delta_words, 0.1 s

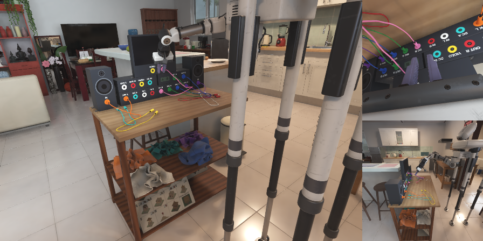R -130 198 1261, -21 84 50, -92 0 -40, 20. Base. Camera 1209, -2 39 92, 100 5 0

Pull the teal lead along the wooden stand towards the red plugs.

R left 19 down 18 near 53 cw 5 close 6 B500500500
